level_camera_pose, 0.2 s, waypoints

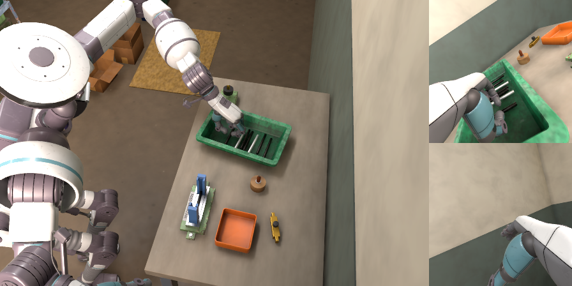R -118 794 221, 83 53 17, 40 -35 -85, 119, tips 21 -14 152, 30 130 154, 6 130 155. L 60 1102 941, 9 100 -4, -92 10 39, 4, tips 24 -41 133, 27 -76 136, 9 -54 93. Base. Camera 1122, 0 78 63, 100 0 0
R471698305583553517540465415119t500500500i500500500m500500500 L515775485509600496408510539004t500500500i500500500m500500500 B500500500

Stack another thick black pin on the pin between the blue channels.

R470698305 L515779485509599496408510539004i500500499
